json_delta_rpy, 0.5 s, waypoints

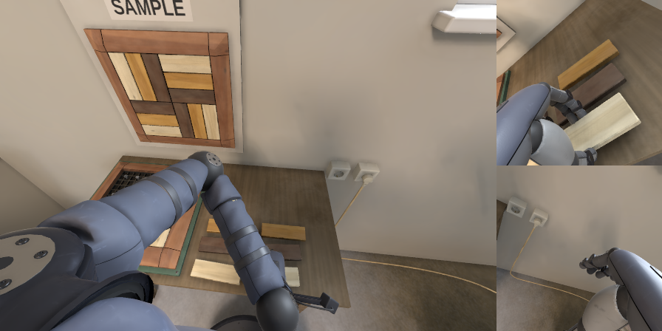R 381 -360 386, 0 0 -100, 100 0 0, 96, tips 15 -12 123, 21 106 124, 4 106 125, -13 107 122, -28 104 102. L 298 34 36, 2 1 -100, -93 -37 -2, 41, tips 15 -19 124, 23 -75 125, 6 -75 125, -10 -40 62, -21 -39 56. Base. Head 24 47. Camera 123 32 655, 62 28 -73, 41 -91 0

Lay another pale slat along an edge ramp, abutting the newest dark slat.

{"right": {"position": {"x": -0.3, "y": -0.1, "z": -0.2}}, "left": {"position": {"x": 27.3, "y": 73.4, "z": 32.1}, "rotation": {"roll": 0.4, "pitch": -1.2, "yaw": 14.2}, "grip": 0.27, "thumb": {"thumb_x": 1.9, "thumb_y": -29.0, "thumb_z": -8.1}, "index": {"index_x": -1.5, "index_y": 16.8, "index_z": -3.9}, "middle": {"middle_x": 0.0, "middle_y": 14.7, "middle_z": -4.9}, "ring": {"ring_x": 0.1, "ring_y": 0.1, "ring_z": -4.5}, "little": {"little_x": -0.4, "little_y": -1.1, "little_z": -3.2}}}
